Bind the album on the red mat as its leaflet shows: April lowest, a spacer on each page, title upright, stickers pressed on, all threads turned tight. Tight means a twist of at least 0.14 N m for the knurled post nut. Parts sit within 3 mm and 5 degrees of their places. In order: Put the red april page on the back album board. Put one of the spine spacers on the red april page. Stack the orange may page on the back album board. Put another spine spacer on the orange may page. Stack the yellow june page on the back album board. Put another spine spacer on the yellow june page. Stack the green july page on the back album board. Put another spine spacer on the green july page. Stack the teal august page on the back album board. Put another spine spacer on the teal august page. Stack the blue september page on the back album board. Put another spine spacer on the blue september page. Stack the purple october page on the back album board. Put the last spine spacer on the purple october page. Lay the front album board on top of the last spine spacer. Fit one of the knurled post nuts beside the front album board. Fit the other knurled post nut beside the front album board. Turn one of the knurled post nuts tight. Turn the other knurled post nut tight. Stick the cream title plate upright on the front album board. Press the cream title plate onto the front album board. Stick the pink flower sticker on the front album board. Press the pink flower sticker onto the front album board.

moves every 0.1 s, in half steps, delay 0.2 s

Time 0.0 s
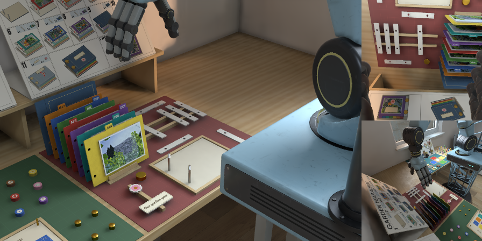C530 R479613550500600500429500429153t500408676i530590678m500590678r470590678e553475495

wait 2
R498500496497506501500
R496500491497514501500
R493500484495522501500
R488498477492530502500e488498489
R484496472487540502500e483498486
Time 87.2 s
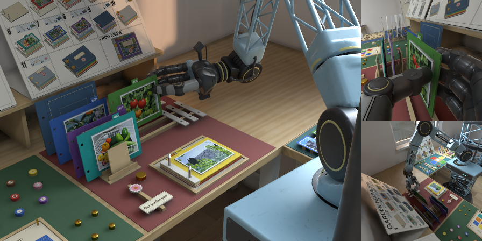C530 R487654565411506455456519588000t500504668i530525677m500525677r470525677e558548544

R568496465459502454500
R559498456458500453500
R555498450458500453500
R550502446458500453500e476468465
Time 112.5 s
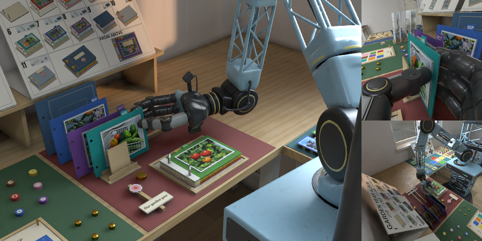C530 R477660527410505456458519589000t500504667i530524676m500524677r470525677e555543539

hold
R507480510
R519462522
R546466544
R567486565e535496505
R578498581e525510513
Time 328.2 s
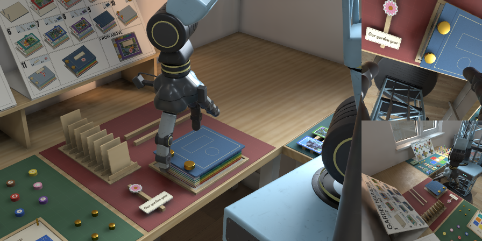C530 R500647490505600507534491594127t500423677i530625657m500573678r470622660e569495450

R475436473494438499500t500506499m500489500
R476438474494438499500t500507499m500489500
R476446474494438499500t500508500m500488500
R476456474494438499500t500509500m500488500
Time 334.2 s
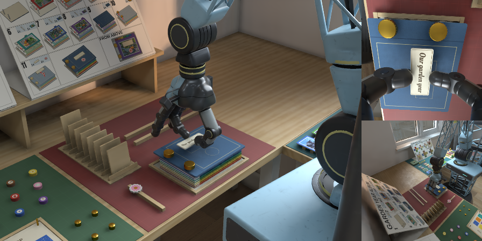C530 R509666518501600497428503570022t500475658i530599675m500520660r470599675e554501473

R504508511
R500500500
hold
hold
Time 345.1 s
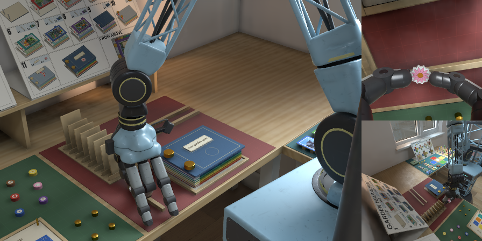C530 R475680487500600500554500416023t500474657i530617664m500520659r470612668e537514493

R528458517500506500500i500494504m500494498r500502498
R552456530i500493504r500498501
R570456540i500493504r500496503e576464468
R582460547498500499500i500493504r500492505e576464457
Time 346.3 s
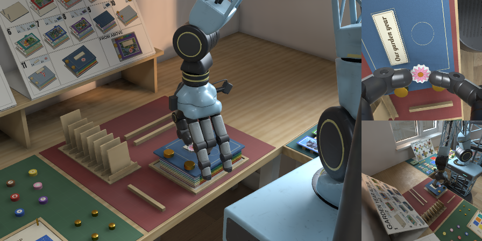C530 R511665509500600499551499414022t500475658i530597675m500520660r470603673e569500480

R519516511
Rr500495502
hold
hold
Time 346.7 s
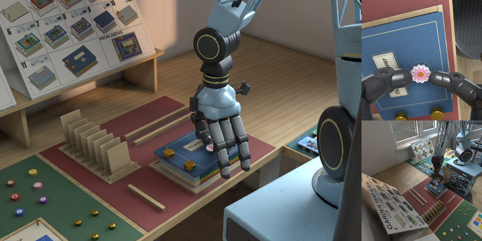C530 R521670514500600499551499414022t500475658i530594676m500520660r470598675e569501483

R498504499
R498508499
R498510499
R500508500
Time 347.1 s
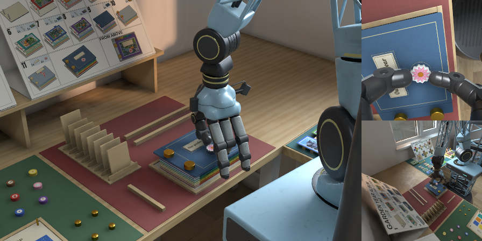C530 R520670514500600499551499414022t500475658i530594676m500520660r470595676e569501483

hold
hold
R500500500t500503499m500495498
Rt500501500m500498500
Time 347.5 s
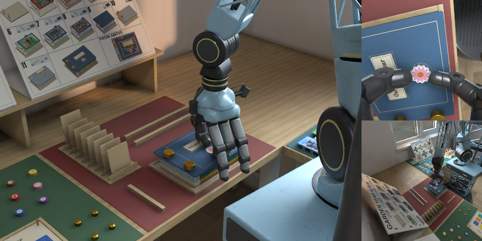C530 R520671514500600499551499414023t500475658i530594676m500520660r470595676e568501484

R500498500t500499500m500501500
hold
R500496500t500498500m500502500
R500494500t500498500i500511494m500504500r500511495
R500492500t500499500i500520489r500517491
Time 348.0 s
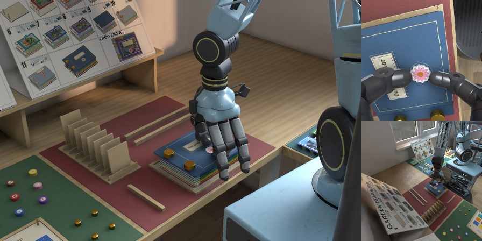C530 R520671514500600499551499414023t500474658i530594676m500520660r470595676e568501484

R500492500r500517490
Ri500514491r500516489
R500498500i500512491r500514490
Ri500510492r500510492
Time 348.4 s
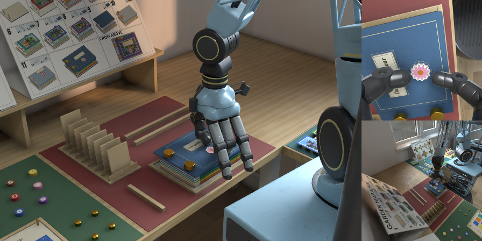C530 R520670514500600499551499414028t500473658i530611667m500524660r470610668e569501482

Rt500501500i500507494r500505495
Ri500504497r500503497
Rt500504500m500496500r500504496
R500498500t500505500m500495500
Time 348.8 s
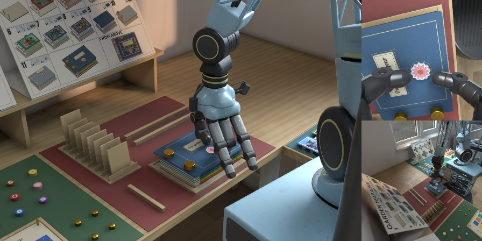C530 R520669514500600499551499414028t500473658i530623658m500524660r470620661e569501482

Rm500495500e495498491
R500500500t500504500r500504496
Rt500501499i500499501m500495498r500503497
R500502500t500499500i500499500m500499500r500504496
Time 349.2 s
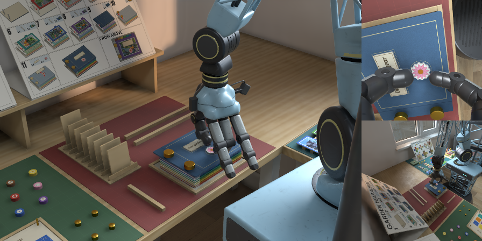C530 R520669514500600499551499414019t500477658i530625657m500520660r470620661e568500481

R500504500t500499500m500499500
R500506500t500503499i500498501m500495498r500503497
R500508500t500502500i500503497m500501500r500505496
R501508498i500503497
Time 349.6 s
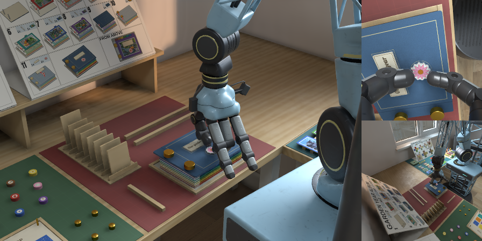C530 R520670514500600499551499414017t500477658i530620661m500517660r470619662e568501482

R500508500i500503497
R500508500m500502501r500504496
R500510500i500503497
R501510498t500499502i500505496m500502502r500503497
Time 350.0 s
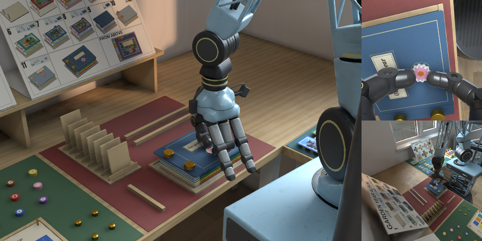C530 R520671514500600500551500414014t500480657i530617664m500517659r470622659e567501483

Rr500504496
Ri500505496m500502503
R503508499i500505496
Rt500498503i500504496r500505496
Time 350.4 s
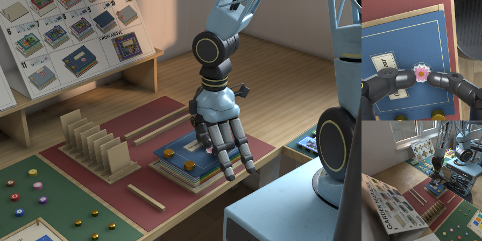C530 R520671514500600500551500414015t500480656i530619662m500518658r470622660e567501483

Rm500503504
Rt500498504i500504496r500503497
hold
R501508498m500504504
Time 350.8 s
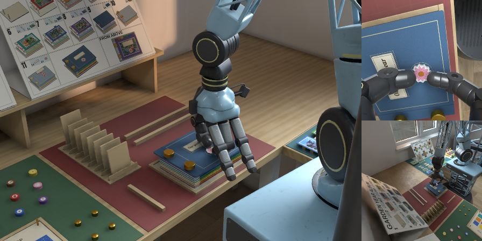C530 R520671514500600500551500414014t500480657i530621660m500517659r470624657e567501483

R501498498m500504504
R501488498
R501490498t500497503m500504503
R500494500t500499500m500501500
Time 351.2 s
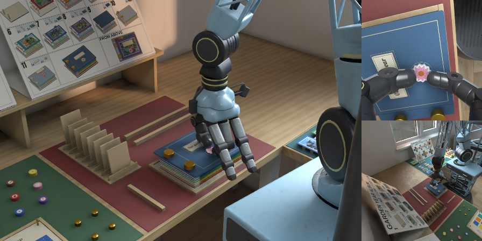C530 R520670514500600500551500414016t500479659i530621660m500519661r470625656e568501482

Rt500501498i500505496m500498498
hold
Rt500501498i500503497m500498498
R501486503t500497499m500502499
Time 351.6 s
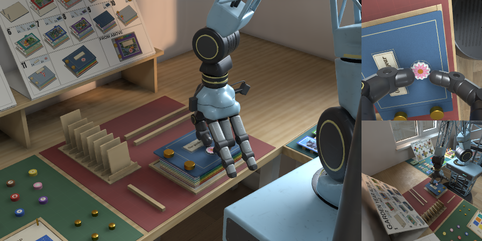C530 R520669514500600499551499414019t500479659i530623658m500520662r470625656e568500481

R499458506t500494499m500506499e513484456
R499432513t500490500m500509500e517478427
R497420516t500489500m500511500e517478418
R499418522t500488502m500512502
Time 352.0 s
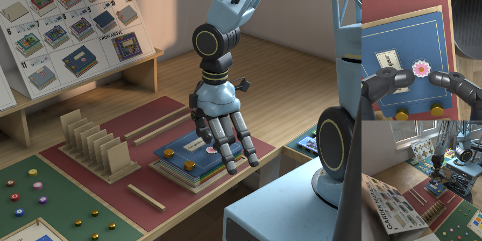C530 R520666514500600499551499414021t500477658i530625657m500521660r470625656e570499477

R498416523t500488507m500512507
R499424522t500487512m500511511
R499440517t500487515m500507512
R500462511t500488512m500511511
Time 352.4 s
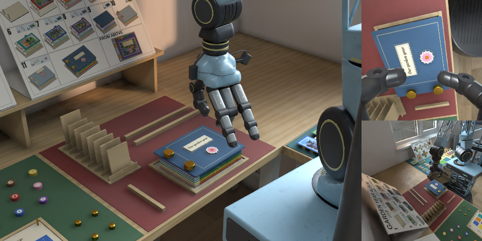C530 R520647519500600500551500414051t500462662i530625657m500537665r470625656e574495458

R499482506t500489507m500511507
Rt500489503m500513504
Rt500489500m500511501
Rt500489499m500512500
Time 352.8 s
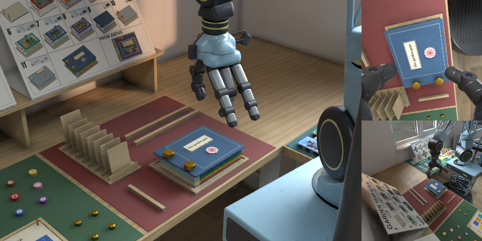C530 R519640521500600499551499414080t500447676i530625657m500550678r470625656e575494455

Rt500489499m500511500
Rt500489500m500512500
Rt500488500m500512500
Rt500488500m500512500
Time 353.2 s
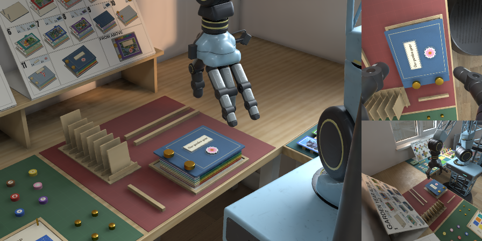C530 R520640521500600499551499414104t500436676i530625657m500562678r470625656e575494455

Rt500488500m500511500
Rt500488500m500511500
Rt500487500m500511500
Rt500490500m500510500
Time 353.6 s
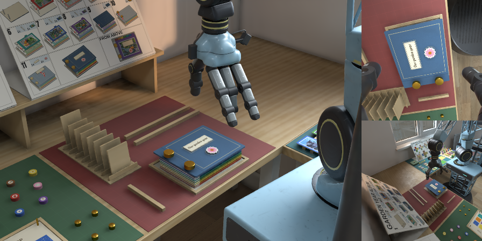C530 R520640521500600499551499414132t500422676i530625657m500577679r470625656e575494455

hold
Rt500496500
hold
hold
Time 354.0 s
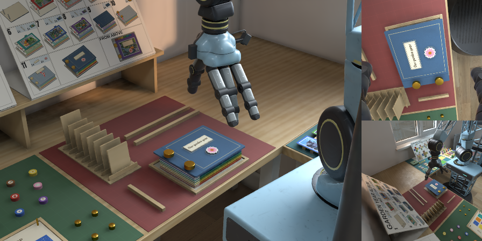C530 R520640521500600499551499414153t500409676i530625657m500591678r470625656e575494455

hold
hold
hold
hold
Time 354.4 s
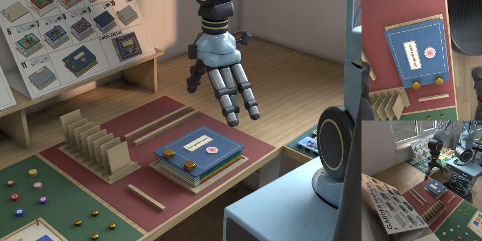C530 R520640521500600499551499414153t500407676i530625657m500591678r470625656e575494455

done
